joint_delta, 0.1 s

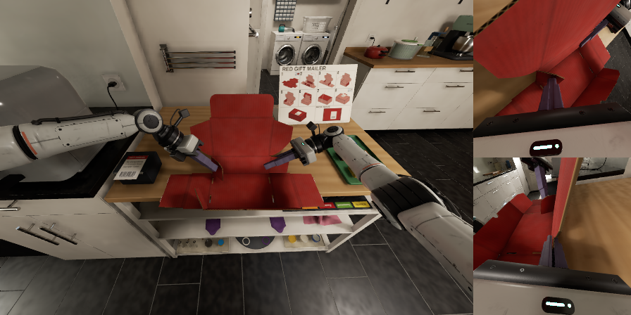R joints 59 20 -39 30 106 -93 -84, 576 -122 901, -12 88 -45, 97 0 -26, 2. L joints 87 42 -99 89 111 -50 11, 537 85 931, 11 -56 -82, -47 -76 45, 0. Torso joints 391. Base. Head 0 45. Camera 152 -1 1363, 71 0 -70, 0 -100 0

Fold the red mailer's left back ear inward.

R497501501505501503501498 L501526503506502484492500 B500500500 E499500
